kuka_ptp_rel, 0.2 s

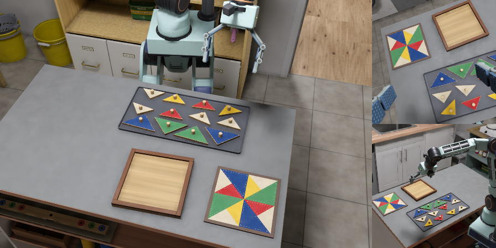R joints 31 19 83 101 132 -70 79, 483 217 319, 46 -12 -88, -25 -97 0, 138. Torso joints 334. Camera 1375 163 1074, -66 -6 -75, -8 100 -1

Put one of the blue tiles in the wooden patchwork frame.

PTP_REL {A1 0.10, A2 -0.03, A3 0.07, A4 0.06, A5 0.02, A6 0.05, A7 0.00}
SET_torso({t1 -17.6})
